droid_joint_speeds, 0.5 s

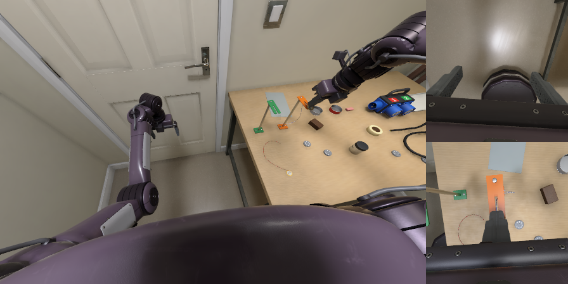R joints -9 124 -5 104 -47 21 -63, 496 -471 223, 34 1 -94, 3 -100 0, 0. L joints 31 -7 5 72 -34 -105 32, 588 159 22, 0 0 -100, 0 -100 0, 110. Torso joints 712. Base. Camera 125 -13 611, 54 -8 -84, -16 -99 0

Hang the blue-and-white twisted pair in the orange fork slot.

[-0.15, 0.03, 0.10, -0.08, 0.04, 0.02, 0.02, 1.00, 0.00, 0.00, 0.00, 0.00, 0.00, 0.00, 0.00, 0.00, 0.000, 0.000, 0.000, 0.000]
